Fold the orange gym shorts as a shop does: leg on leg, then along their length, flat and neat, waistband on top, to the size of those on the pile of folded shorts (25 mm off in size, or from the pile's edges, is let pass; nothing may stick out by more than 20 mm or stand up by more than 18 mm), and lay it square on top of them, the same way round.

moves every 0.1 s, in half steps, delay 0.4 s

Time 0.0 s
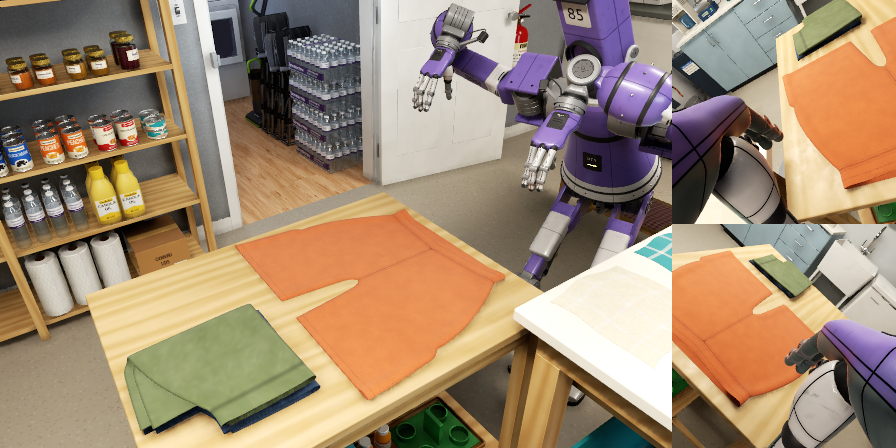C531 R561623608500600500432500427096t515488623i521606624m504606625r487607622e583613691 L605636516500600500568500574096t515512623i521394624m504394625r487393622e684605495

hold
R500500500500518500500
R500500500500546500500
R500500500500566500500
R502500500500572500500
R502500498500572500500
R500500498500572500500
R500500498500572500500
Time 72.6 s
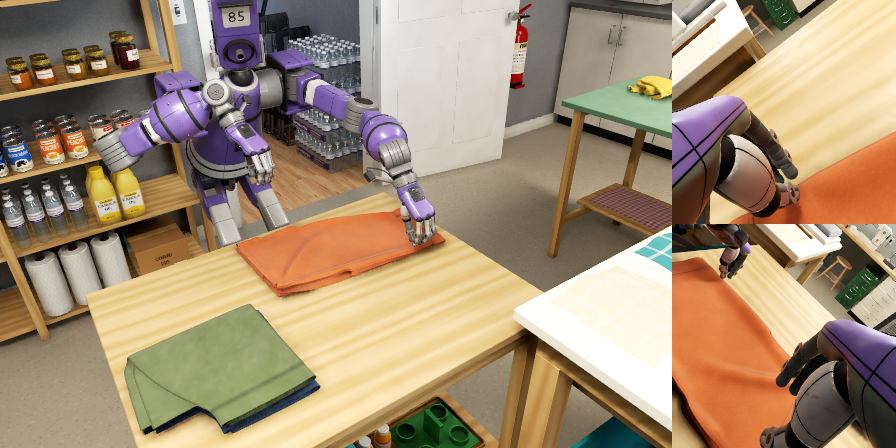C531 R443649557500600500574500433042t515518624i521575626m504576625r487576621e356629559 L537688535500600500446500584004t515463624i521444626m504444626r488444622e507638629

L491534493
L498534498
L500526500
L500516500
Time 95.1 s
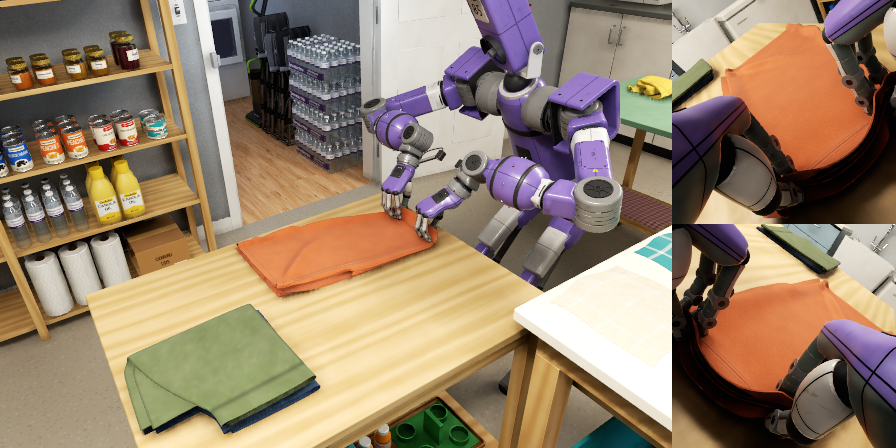C531 R534691575500599487433491426004t515533625i520551626m504552625r487548622e523654671 L549691551488599506595509531002t517466625i522449626m504448625r487453622e632647501

R502438500502500498500m500496498 L500438500
R498436498e488460486 L498436498
R493436495504500497500i499491497e488456486 L495436497502500498500i499510496
R491434493 L491436495501500496500m500504498
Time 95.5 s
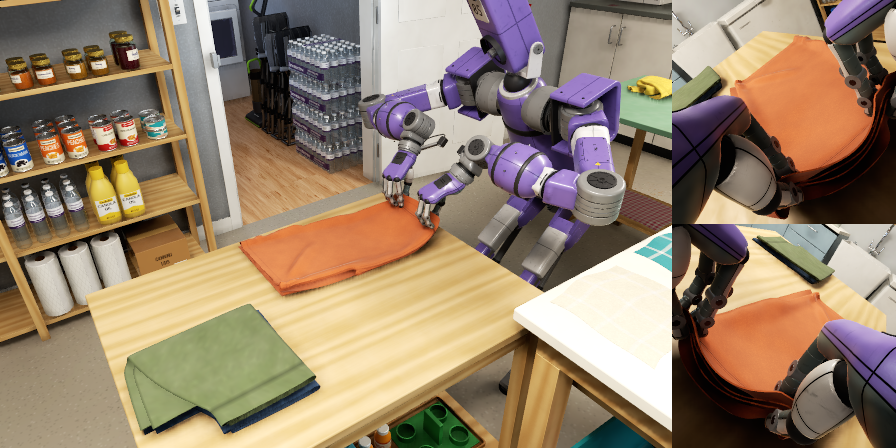C531 R535680576500599487433490426003t516533625i522550626m504551625r487548622e521649670 L550680551489599506595509531002t516466626i522450626m504448625r487453622e631641500

R489438492504498497500 L487438492
R484440490504500497500t500515496 L484440488501500496500
R480444489503500495500 L482444488501500496500
R478444485i498490496 L478446487501500496500
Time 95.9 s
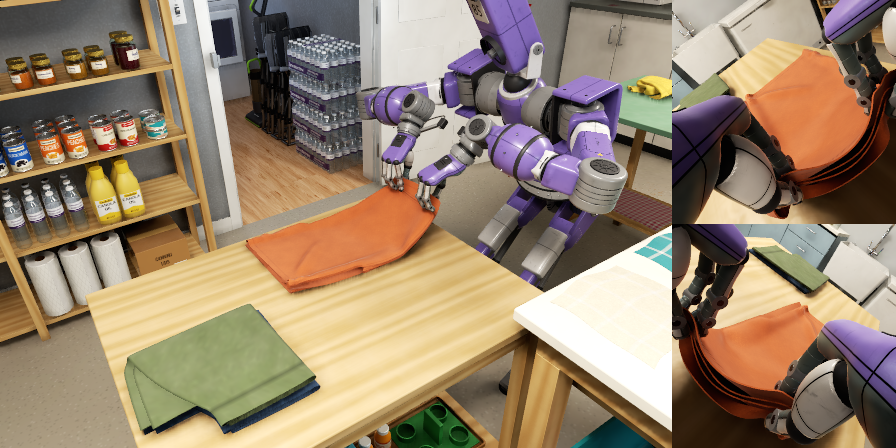C531 R534667575502599489433493426003t516533625i522550626m503551625r487548622e519641666 L549667551490599506595507531002t516465626i522449626m505448625r487453622e628634500

R478452485504500497500m501495498 L476452485501500496500
R478458485504500497500 L478458485501500496500
R480468487504500497500 L480468487501500496500
R482476490504500497500 L484476488501500496500
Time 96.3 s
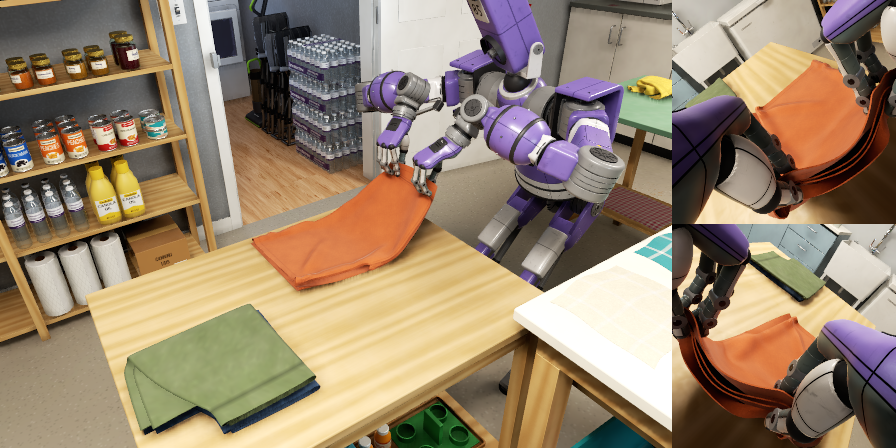C531 R530655573504599491433496426003t516533625i522550626m503551625r487548622e518634662 L546655548493600507595504531001t516465625i523449626m504448625r487453622e625628501

R491486493 L489486494e494484503
R495492497 Le498486502
hold
hold
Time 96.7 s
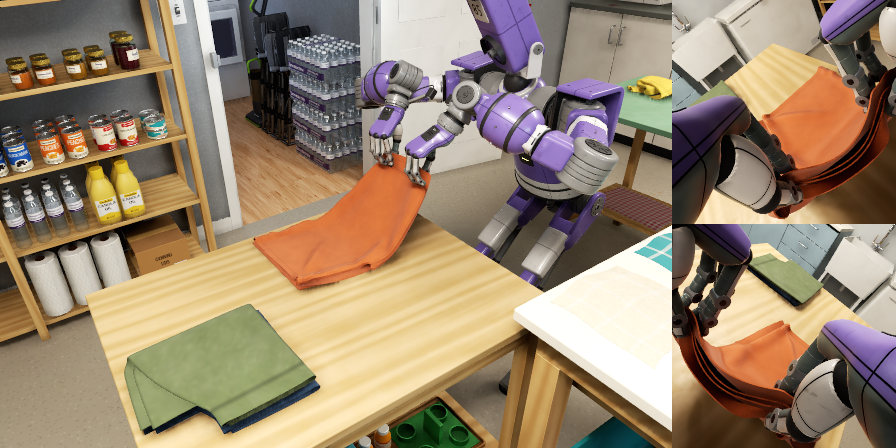C531 R526648571506600494433500426003t516533625i522550626m504551625r487548622e517631658 L542648546497600508595500531001t516465625i523449626m504448625r487453622e621624502

hold
hold
hold
hold
B503500500
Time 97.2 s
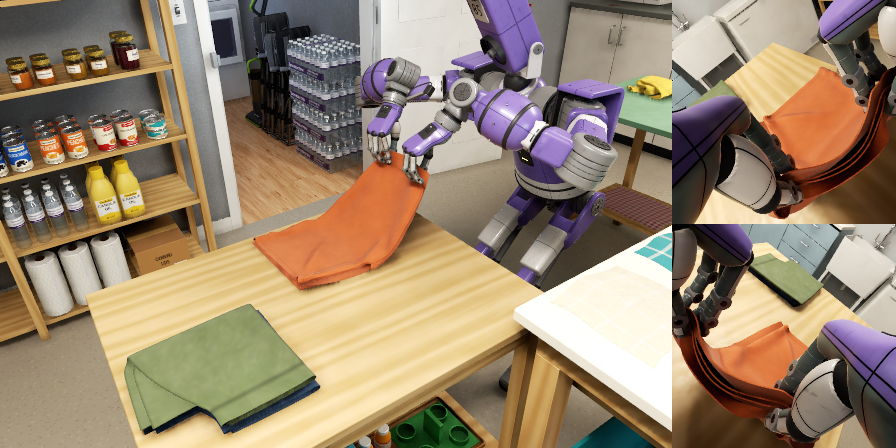C531 R526648570506600494433500426003t516533625i522550626m504551625r487548622e517630658 L541648545497600508595500531001t516465625i523449626m504448625r487453622e621622502

B513500500
B529500500
B545500500
B555500500
B559500500
B558500500
B551500500
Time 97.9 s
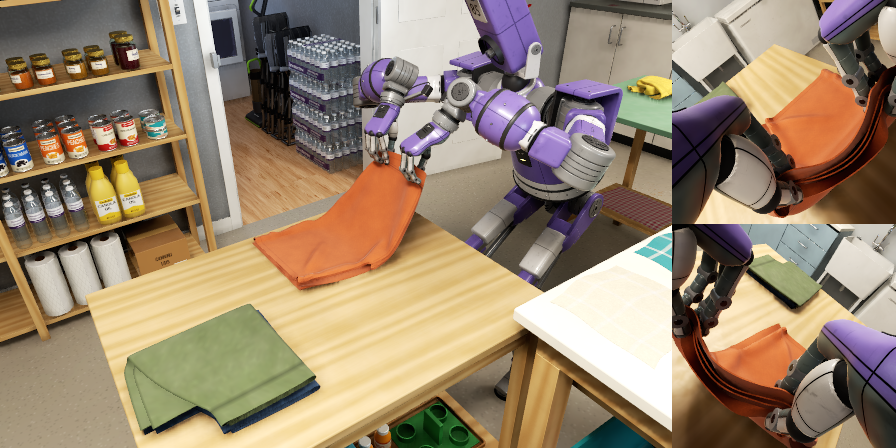C531 R520647567506600494433499426003t516533625i522550626m504551625r487548622e509630652 L536647542496600508595501531001t516465625i523449626m504448625r487453622e613622497

B541500500
B526500500
hold
hold
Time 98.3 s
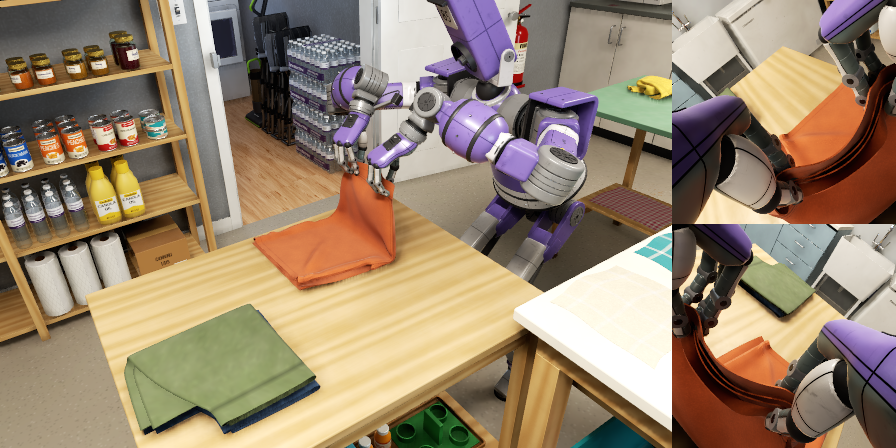C531 R499648553506600494433500426003t516533625i522550626m504551625r487548622e489630640 L515648528497600508595500531001t516465625i523449626m504448625r487453622e593623484

hold
hold
hold
hold
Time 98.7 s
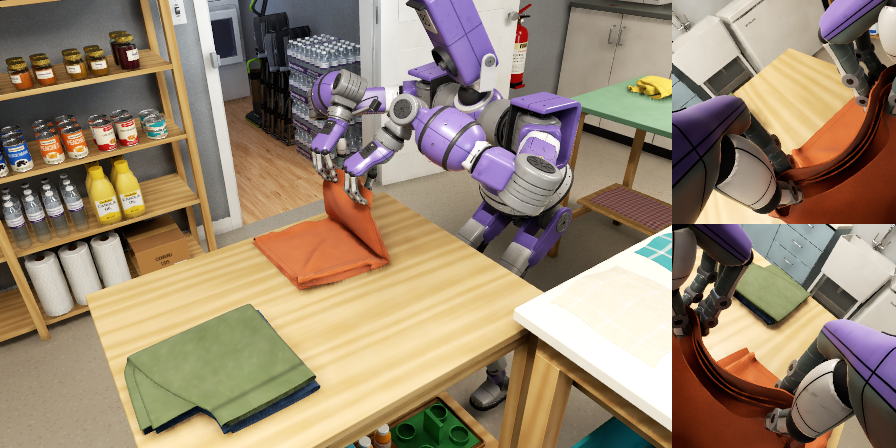C531 R491648548507600494433500426003t516533625i522550626m504551625r487548622e483630636 L506648523497600509595500531001t516465625i523449626m504448625r487453622e588623480

hold
hold
hold
hold
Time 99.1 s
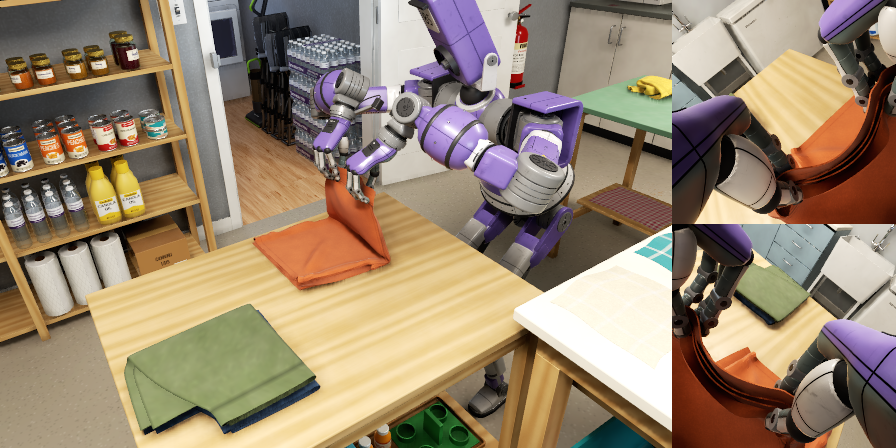C531 R492648548506600494433500426003t516533625i522550626m504551625r487548622e484630636 L507648524497600508595500531001t516465625i523449626m504448625r487453622e588623480

hold
hold
hold
hold
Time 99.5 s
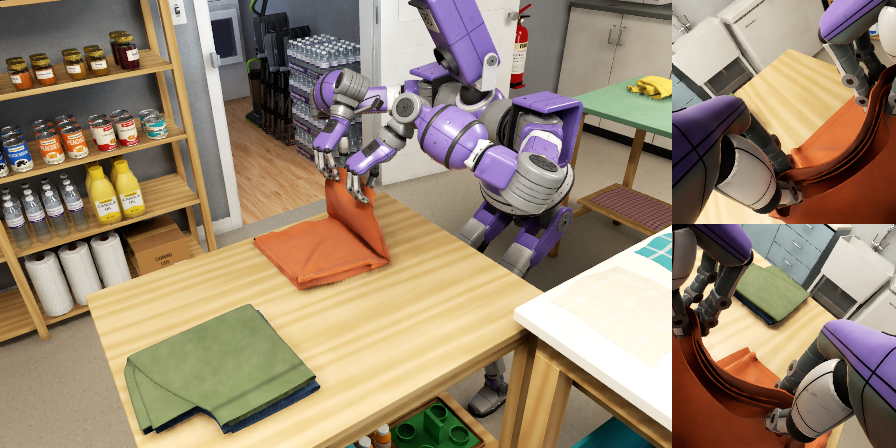C531 R492648548506600494433500426003t516533625i522550626m504551625r487548622e484630636 L507648524497600508595500531001t516465625i523449626m504448625r487453622e588623480

hold
hold
hold
hold
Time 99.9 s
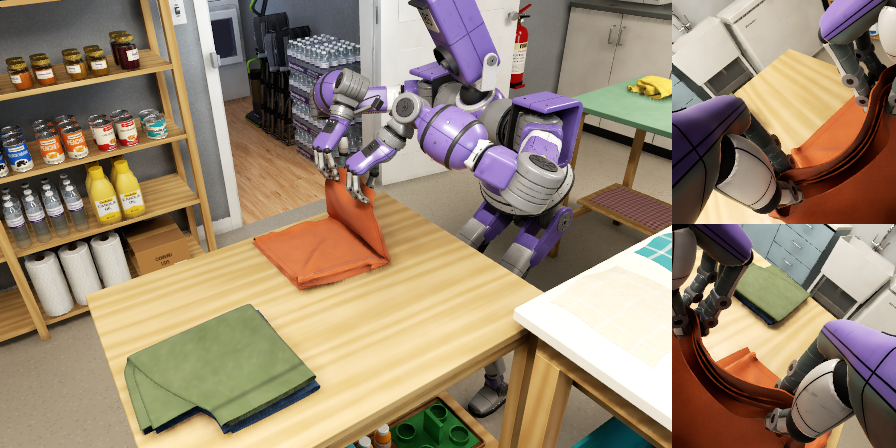C531 R492648548506600494433500426003t516533625i522550626m504551625r487548622e484630636 L507648524497600508595500531001t517465625i523449626m504448625r487453622e588623480

hold
R493500495500502500500 L493500493
R482502490502504498500 L482502486500500498500
R469506484504504497500 L471506480501498496500
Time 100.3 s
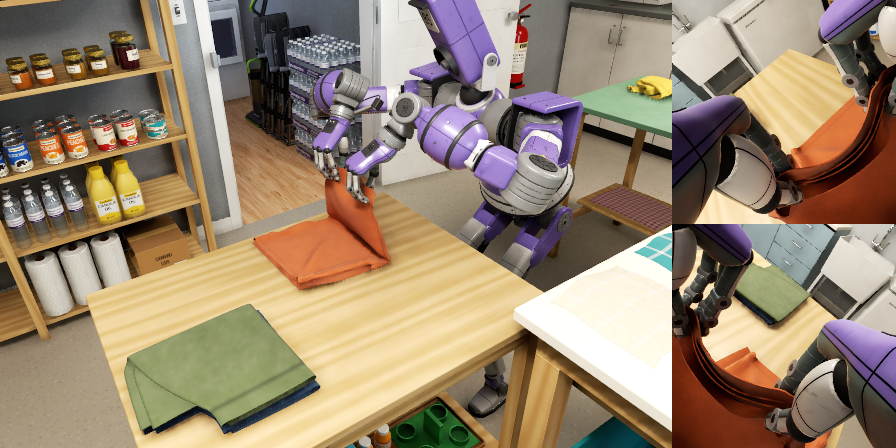C531 R492648548506600494433500426003t516533625i522550626m504551625r487548622e484630636 L507648524497600508595500531001t517465625i523449626m504448625r487453622e588623480

R461510479504504497500 L460510475501498496500
R450516475504504497500 L451516471501496494500
R443522472503506495500 L445522466501496494500
R439530470503506495500 L442530464501494494500
R437538469505506495500 L440538460503494493500
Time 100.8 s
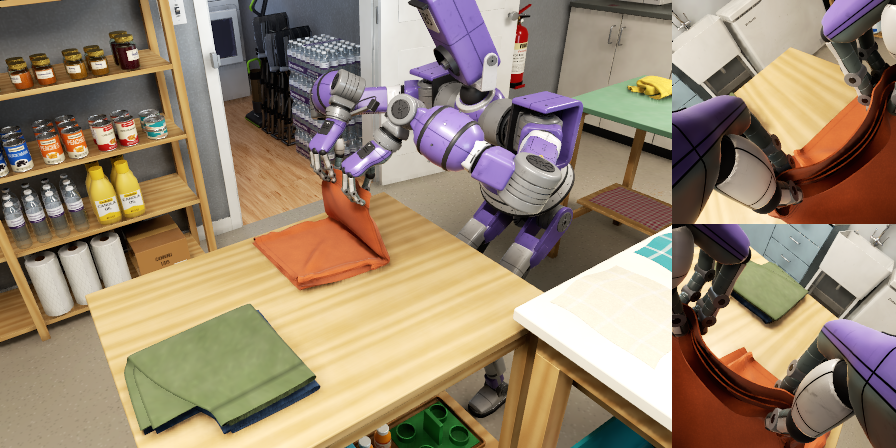C531 R488648546508600496431502427003t516533625i522550626m504551625r487548622e484630633 L503648521499600509595498532001t516465625i523449626m504448625r487453622e585623481

R435548471505504495500 L438548460503494493500e462512520
R437554471505504495500 L440554460501496496500
R439560472504504497500t500515495 L442558462501496496500
R441562472504504497500e506512471 L446564463501496494500i497511496
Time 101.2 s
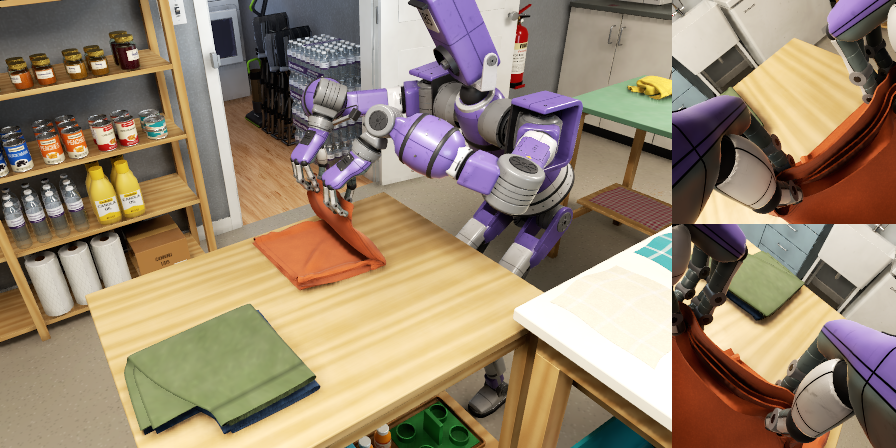C531 R476653540511599498429507430003t516533625i522550626m504550625r487548622e484633628 L492653514504599510594493534001t516464625i523449626m504448625r487453622e577626485

R446564475504504497500 L452566464501496494500
R448564475505502495500 L455564466501498494500
R454564478 L461564467
R459562480504500497500 L463562469499500496500
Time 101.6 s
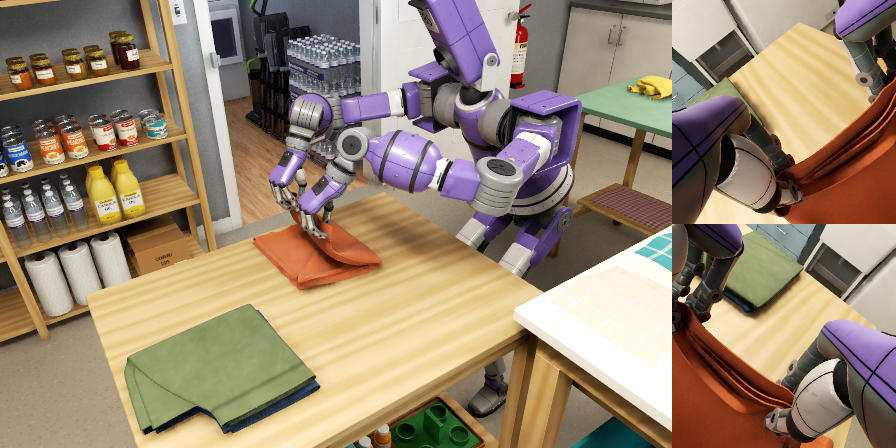C531 R464665534515599501428512432003t516533625i522551626m504550625r487547622e485636621 L480664507508599513592488537001t516464625i523448626m504448625r487453622e569629490

R465556483 L472556474
R470550486 L477548477
R475540492 L481540481
R481528495 L486528484
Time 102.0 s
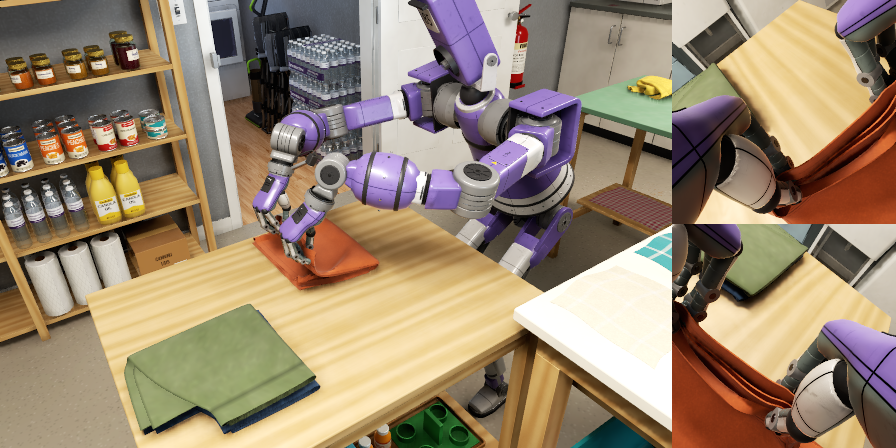C531 R455677528519598504428517433002t516534625i522551626m504551625r487547622e488639613 L471678502512598515591483537001t516464625i521449626m504448625r487453622e561635497

R488516500 L492516489
R492506503 L499506492
hold
hold
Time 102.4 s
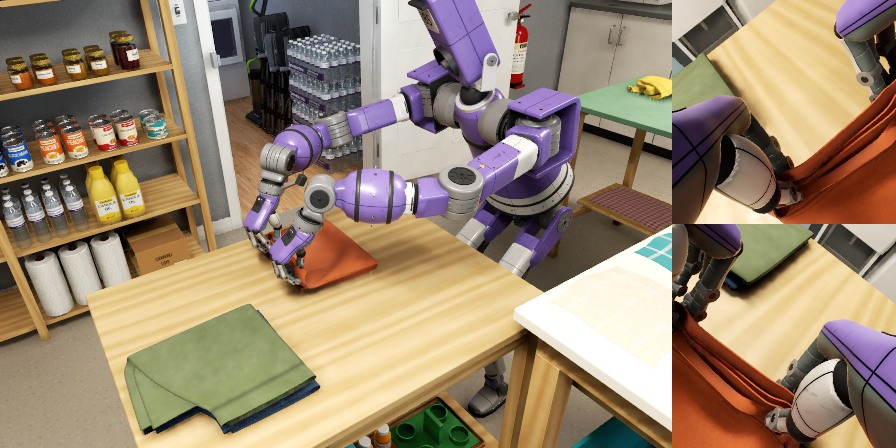C531 R450687525519598505428518433002t516534625i522551626m504551625r487547622e490642607 L465687498513598515591482537001t516464625i521449626m504448625r487453622e556638502

R498502498 L499504496
R497506494 L494508499
R497512494 L494512499
R495514497 L496512499
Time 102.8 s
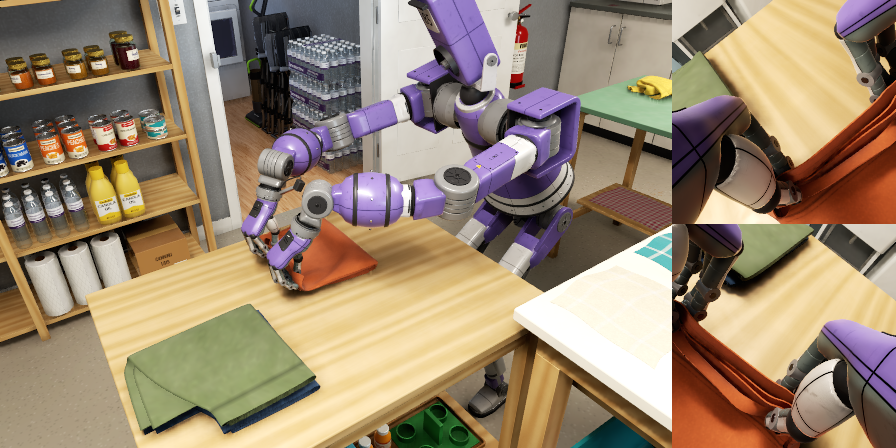C531 R449688525519598505428517433002t516533625i522551626m504551625r487547622e490642607 L465688498513598515591483537001t516464625i521449626m504448625r487453622e556638502

R498512498498500502500 L498512498498500502500
R498508498 L498510498499500504500
R498506500498500502500
hold
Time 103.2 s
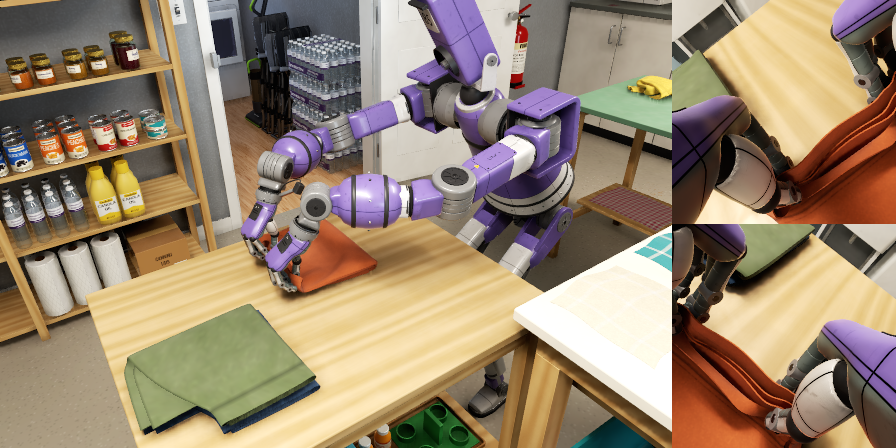C531 R449690524519598505428518433002t516533625i522551626m504551625r487547622e491643605 L464690498513598515591483537001t515464625i521449626m504448625r487453622e555639504

R500500500
hold
hold
hold
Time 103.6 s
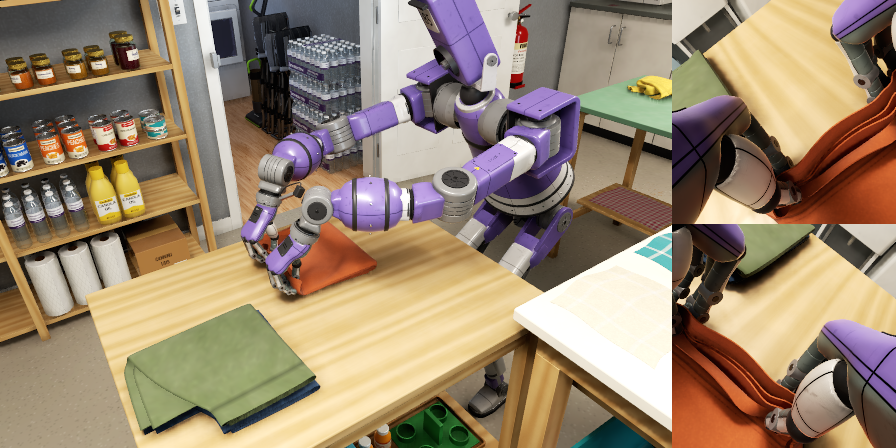C531 R448691524518598504427516433003t516533625i522551626m504551625r487547622e491644606 L463691498511598514591484538001t515464626i521449626m504448625r487453622e555640503

R498502498498500502500t500514496i498491496m500497498r500501500 L498500498498500502500t501485495i499509497m500502499r500499500
R498502498497500505500t500506498i499500499m500504500r499508501 L495500497499500504500t500494497i500500499m500496500r500492501
R496502499497500505500t499496499i499513501m500514500r499518501 L495502497499500504500t500505499i500486501m500487500r500486501
R495500497495500505500t499491500i499518501m500517500r500519500 L495500497497500507500t500510499i500482500m500486500r500484500
R495500495495500505500t499490500i499517499m500514500 L495500497497500507500t500512500i499483499m500487500r500484500
R495502497495500505500t500492500i500509498m500507500r501507499 L495502497497500507500i500491498r500490499
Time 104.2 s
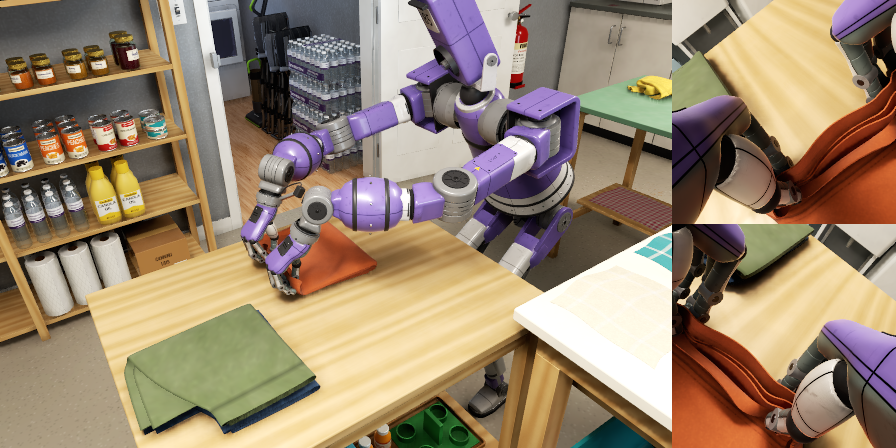C531 R448692523516599503427514433004t516534625i522552626m504552626r487550622e491644606 L463691497510599514592486538002t515465625i521449626m504447625r487451622e556640503

R494502499495500505500t500497500i500502499m500502500 L495502497497500507500t500503500i500498499m500497500e507498493
R494500499495500505500i500499500 L495500497497500508500
R493500497495500507500 L495500497497500508500
R495502497495500507500 L495504497497500507500
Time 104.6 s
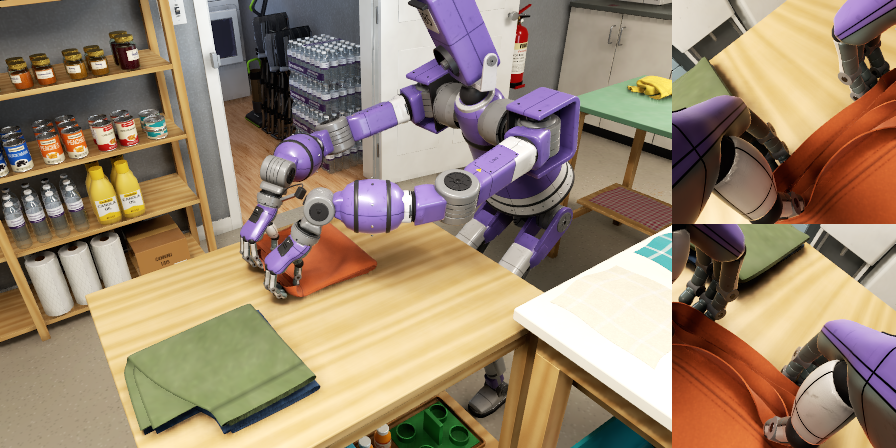C531 R447692523513599500427509433030t515525624i521570625m504569625r487569622e490645608 L462692497506599512592490538030t515475624i521430626m504431625r487431622e557641502

R495502497495500505500t500501500 L493502495497500507500
R493502495495500505500 L493500495497500507500
R489502494495500505500 L491500493497500507500
R487502492495500505500 L489502492497500507500
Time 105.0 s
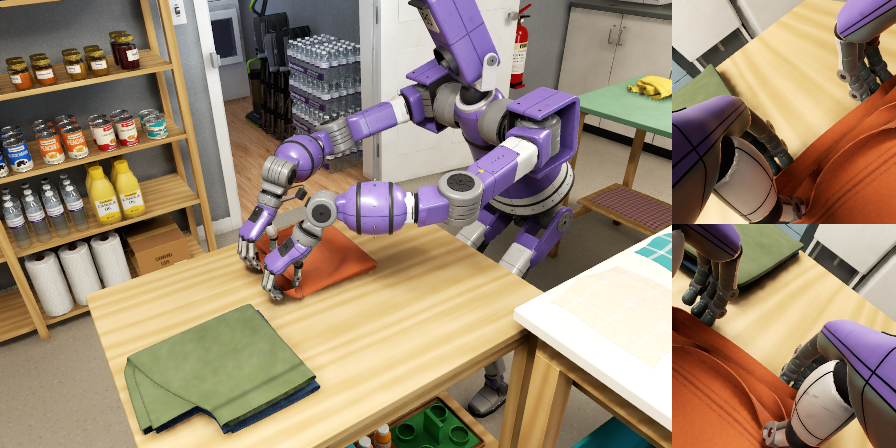C531 R446692522509600496426504432031t515524624i521570625m504570625r488570622e490646609 L461692496500600509592496538030t515476624i521431625m504431625r487430621e558641500

R487500492495500507500 L485502492497500508500
R487500492495500507500 L485502492497500508500
R484502490495500507500 L486502490497500507500
R484502490495500505500 L486502490497500507500
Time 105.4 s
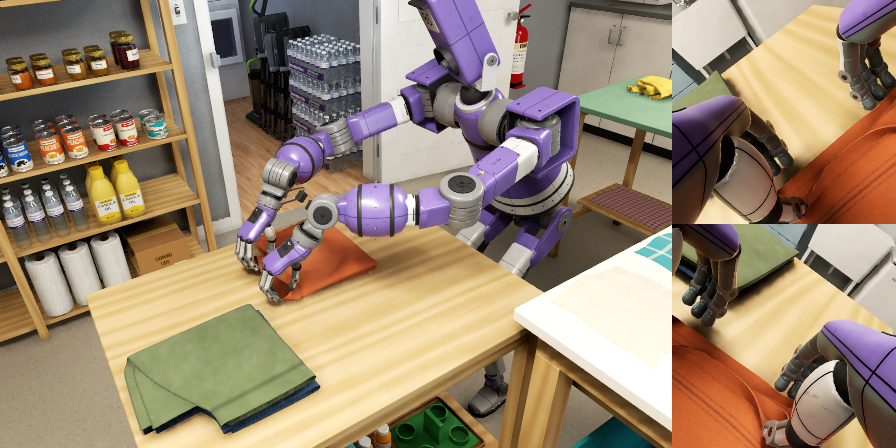C531 R444692521505600493426499432030t515525624i521569625m504570625r488570622e490647609 L459692494496600507592501538030t515476624i521431625m504431625r487430621e558642500

R489504494497500505500 L489502494
R493502497497500505500 L493502495499500504500
R498502498 L496502499
hold
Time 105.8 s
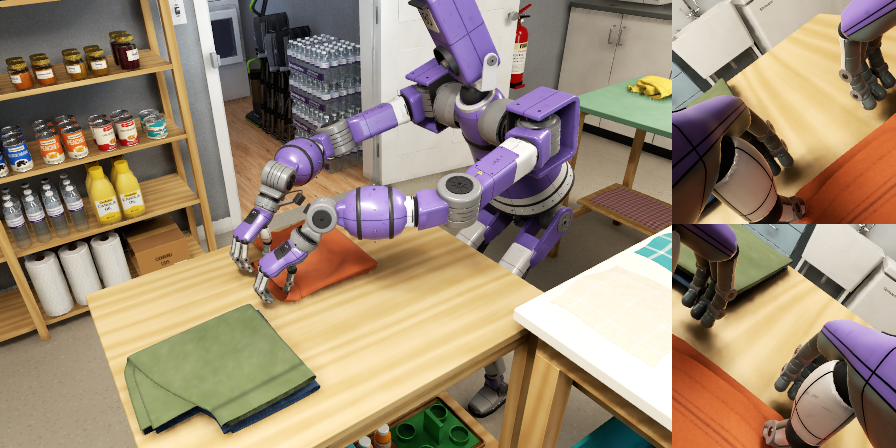C531 R440692519501599489427493432030t515525624i521569625m504570625r488570622e491648608 L455692492491599505592507538030t515476624i521431625m504431625r487430621e558643502

hold
hold
hold
hold
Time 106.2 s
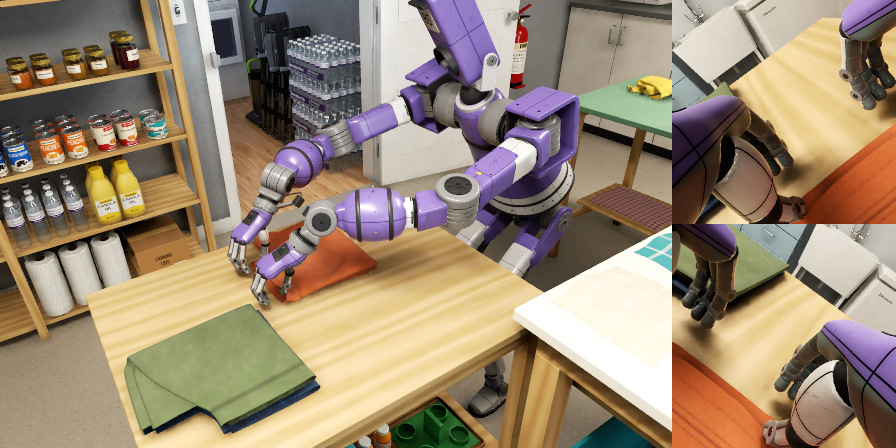C531 R439693518499599488427491433030t515525624i521569625m504570625r488570622e491648608 L454693492489599505592508538030t515476624i521431625m504431625r487430621e557643502

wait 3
R502506500 L500504500
R502510500 L500510500
R500510500 L500510500
R500508500 L500508500
hold
R500502500t499499500 L500500500
R500494502 L500490500
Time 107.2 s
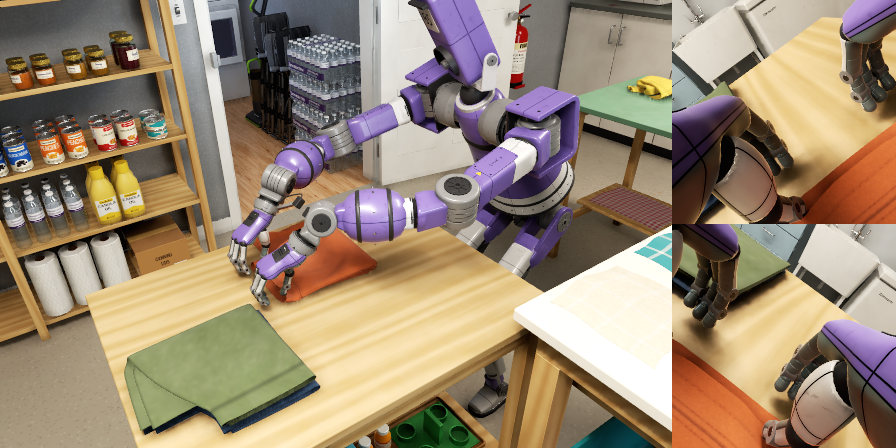C531 R440694518499599488427491433030t515525624i521569625m504570625r488570622e491649608 L454694492489599505592509538030t515476624i521431625m504431625r487430621e557644502

R500482502e493484505 L502478500
R503466504 L504466501
R507456505 L507456505
R511462508 L511462508
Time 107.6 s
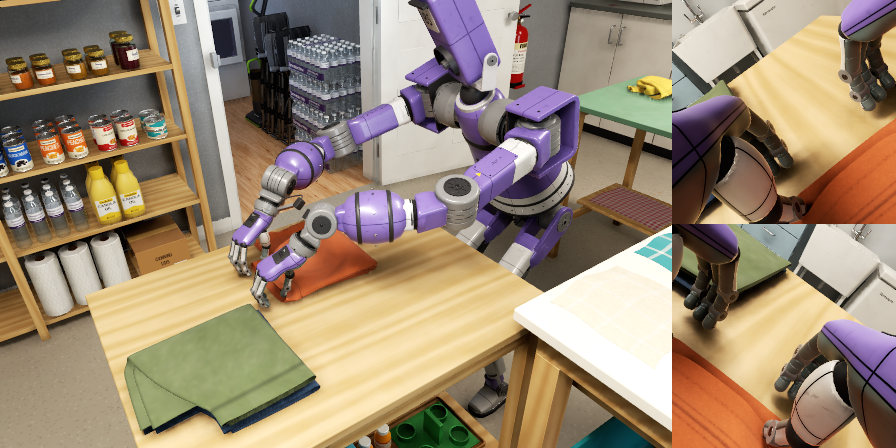C531 R440694518499599488427491433030t515525624i521569625m504570625r488570622e491649609 L454694492489599505592509538030t515476624i521431625m504431625r487430621e557644502

R512468512 L515468508
R515470518502502500500 L520472513500498498500e519480479
R520466525 L527468516
R527462533502502500500 L536462523500498498500
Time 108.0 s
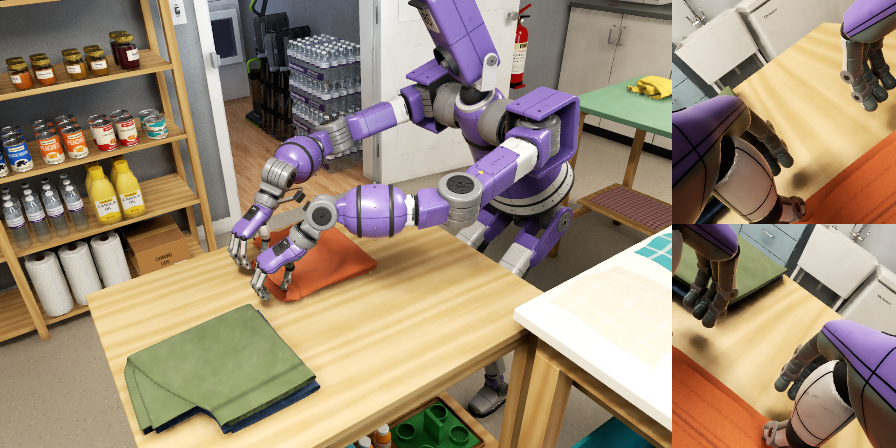C531 R441687519499599488427491433031t515524624i521569625m504570625r488570622e489645611 L455687492489599505592509538030t515476624i521431625m504431625r487430621e559641500

R530460542504502497500 L544460524
R537460549504502497500 L553458531499498496500
R544460556504502499500 L560460536499498494500
R552462565506502499500 L568460541499498494500
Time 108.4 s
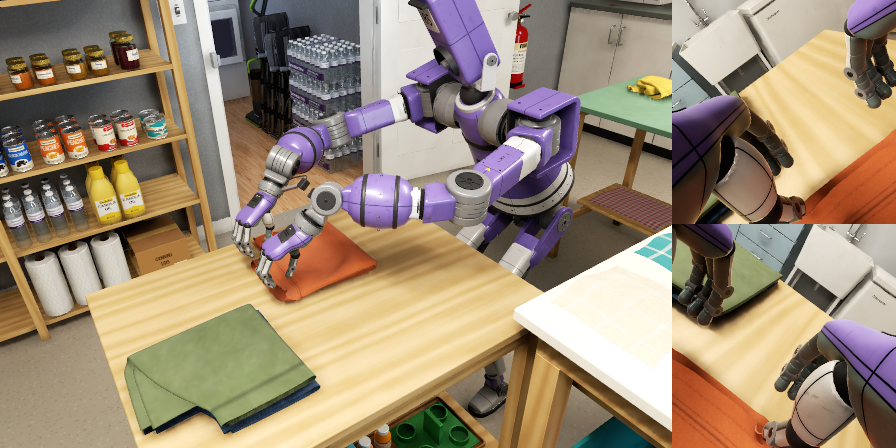C531 R444681523499599488426491433031t515524624i521569625m504570625r488570622e487643618 L460681495489599504592508539030t515476624i521431625m504431625r487430621e564637495

R557464571506504497500e493480566 L573466544499496494500e540478472
R562468578506504497500 L582468549499496494500
R562470582508504499500 L586470552499496492500
R565476584508504497500 L587476554499496492500
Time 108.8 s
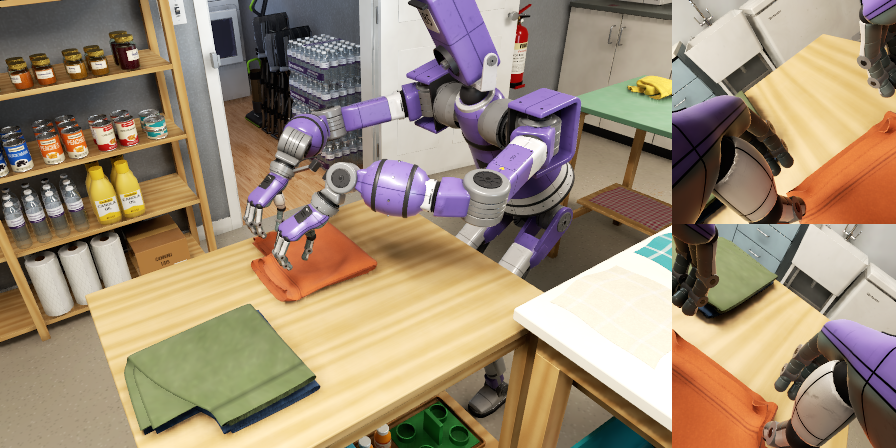C531 R452673534498600490425492434031t515524624i521569625m504570625r488570622e485641629 L471673502491600503591507540030t515476624i521431625m504431625r487430621e571634488

R567478583508504497500 L587478554499496492500e528482486
R564484582508504497500 L584482551499496492500e525480488
R559486574 L580486547e521484491
R550490566506502497500 L569490543499498494500e513488494
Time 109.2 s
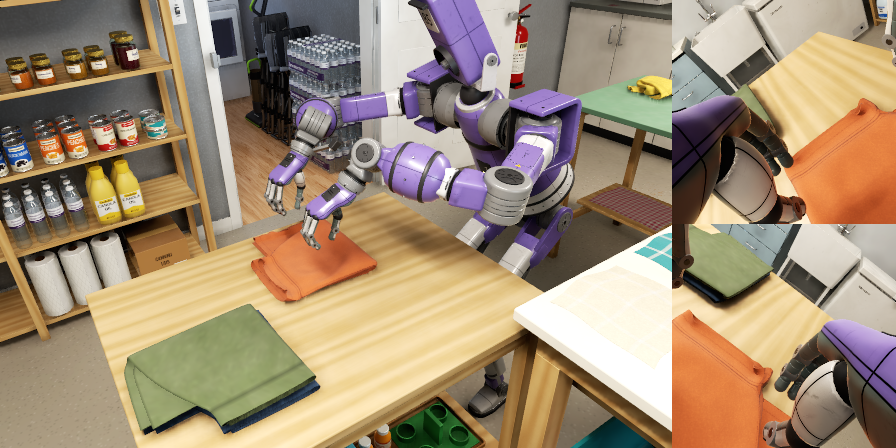C531 R465666550498600494423495437031t515524624i521569625m504570625r488570622e485638644 L488666511494600501590505543030t515476624i521431625m504431625r487430621e579631484

R542494553506502497500 L555494534499498494500e508490497
R525496531 L533496519
L513500508
R500500502502500500500
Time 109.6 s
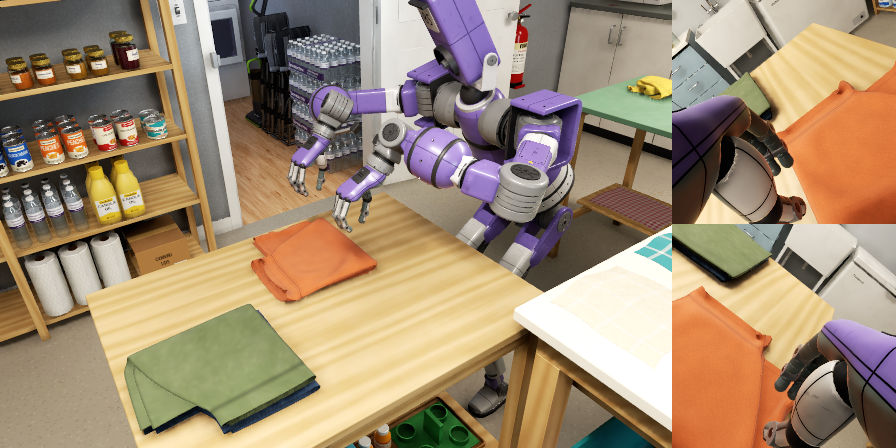C531 R478663566499600497421498438031t515524624i521569625m504570625r488570622e487636656 L505663521497600500589502545030t515476624i521431625m504431625r487430621e584628481

R500500500 L498500500
hold
hold
hold
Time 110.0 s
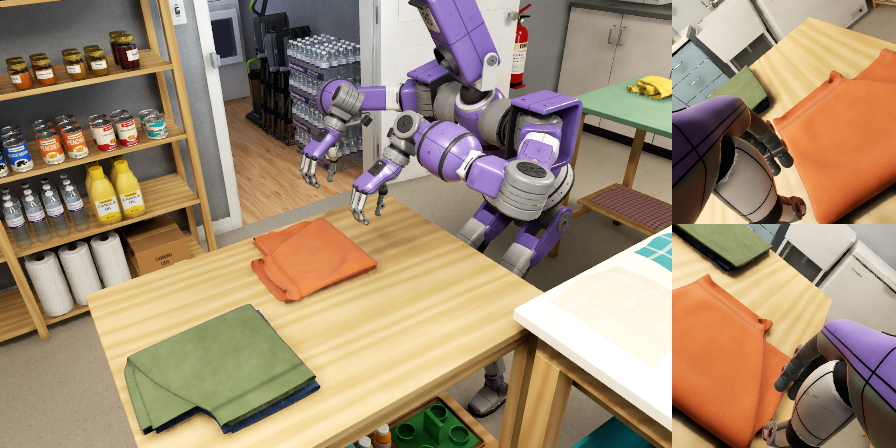C531 R482662571500600499421500439031t515524624i521569625m504570625r488570622e488635659 L511662525499600500589501546030t515476624i521431625m504431625r487430621e585627481

hold
L500500502
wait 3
R500512498498502500500t500494500i500506500m500506500r500506500 L498512500500498502500t500505500i500494500m500495500r500495500
R501526496496502503500t500493500i500507500m500507500r500507500 L496526501499496504500t500507500i500493500m500493500r500493500
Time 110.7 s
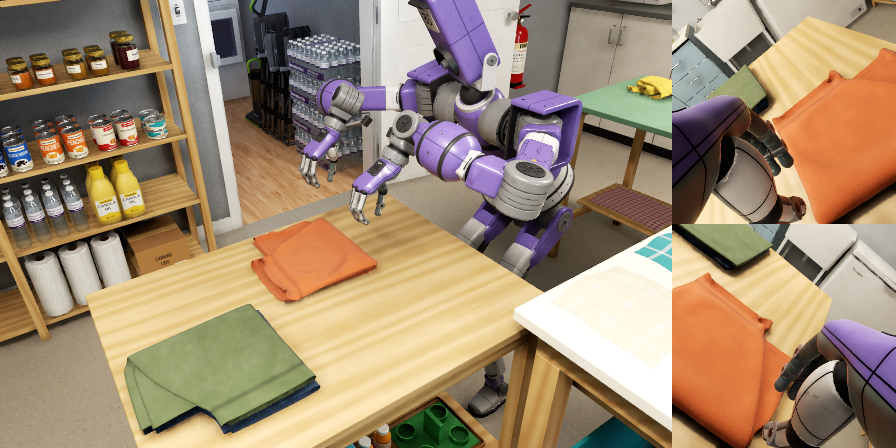C531 R482662572500600500421500439031t515524624i521569625m504570625r488570622e488635659 L511662525500600500589500546030t515476624i521431625m504431625r487430621e584627481

R501542496495504505500 L496540501497496507500
R501548494493506507500 L496548503497496508500
R501554494491506507500 L496554503497494510500
R501556494491506507500e507526509 L494558501497494510500
R501556494491506507500e507524507 L494556501497494510500
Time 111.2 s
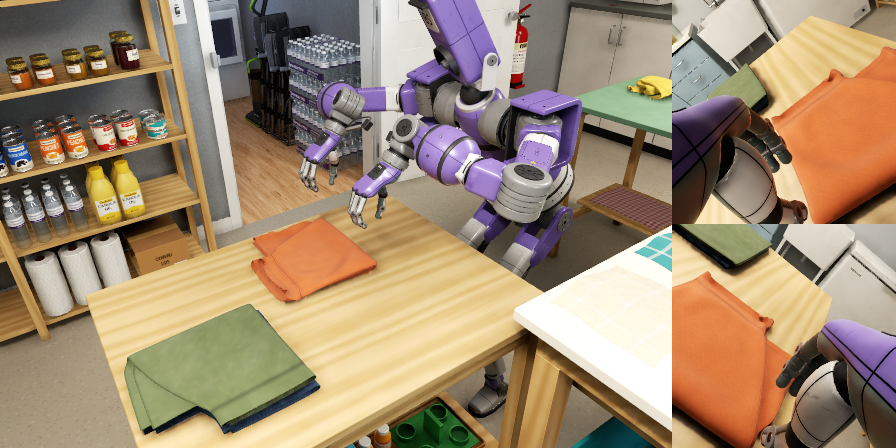C531 R482667571498600498420497440043t514518624i521576625m504576626r487577622e488638659 L510667525497600499588503548042t515482624i521424625m504424625r487424621e584629481

R503552493493506507500 L494552501497494510500
R501544496495504507500 L496542501497496508500e501524504
R501534496495502505500 L498534500497496507500e500516502
R502520498496502503500 L498520500
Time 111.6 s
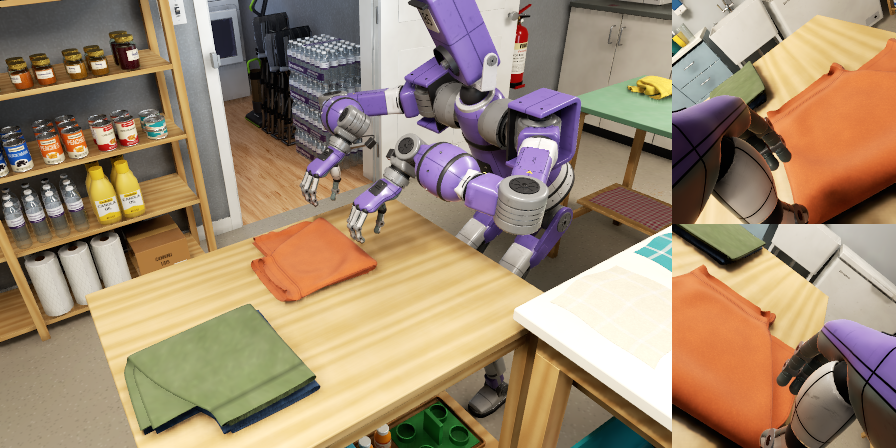C531 R482678569493599492417489445044t514517624i521576625m504577626r487577622e490643661 L509678525490599497585510551044t515483624i521424625m504424625r487423621e585637482

hold
hold
hold
R498512498 L500514498500500502500
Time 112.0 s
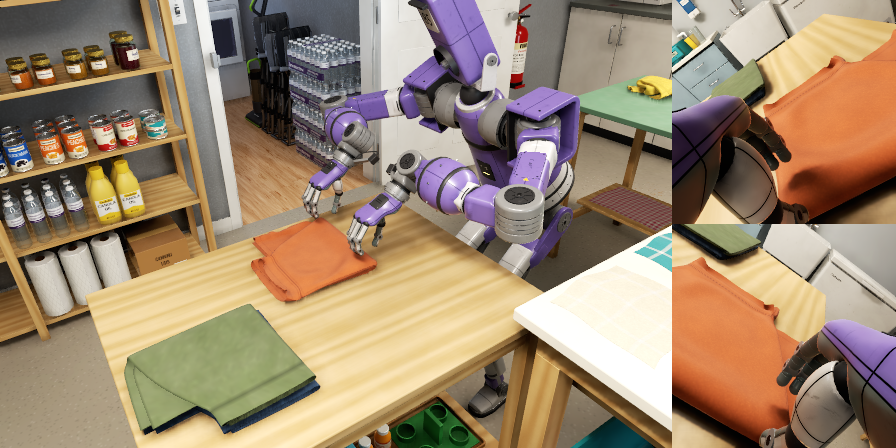C531 R482685568489599489417485447044t514517624i521576625m504577626r487577622e491648661 L508685525485599495583515553044t515483624i521424625m504424625r487423621e585641482

R495524497500500502500 L499528496
R496532499 L499534496
R498532500 L498532498
R500528500 L500528500
R500524500 L500524500
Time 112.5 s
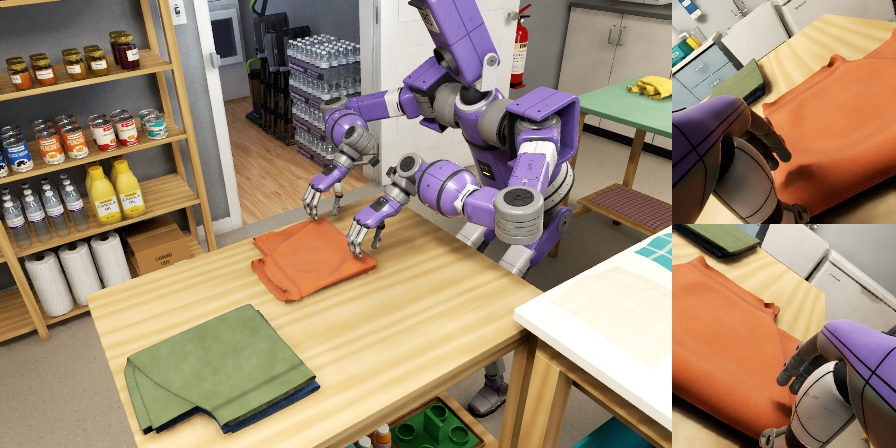C531 R482687568489599489417484447044t514517624i521576625m504577626r487577622e491649661 L508688525485599495583516553044t515483624i521424625m504424625r487423621e585643482

R500518500 L500518500
R500514500 L500514500
R500510500 L500510500
R500508500 L500508498
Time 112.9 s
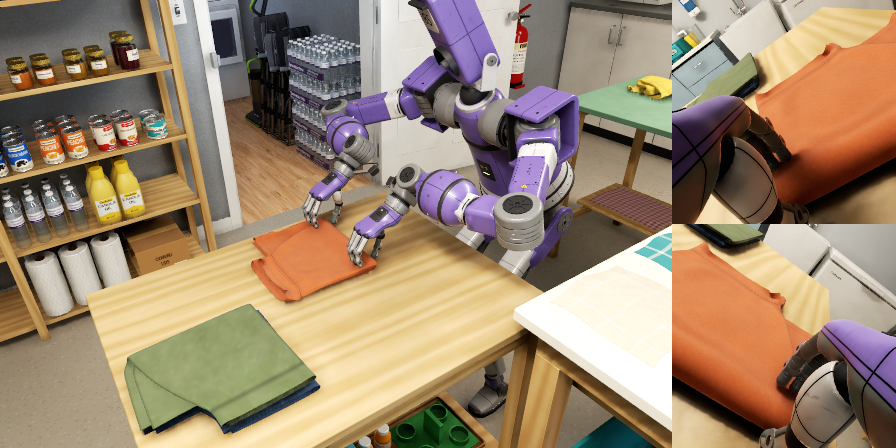C531 R482693568488599489417484447044t514517624i521576625m504576625r487577622e492652661 L508693525484599495583516553044t515483624i521424625m504424625r487423621e586646483

hold
Rt501500500
R498506500
L500506500t499500500i500500501
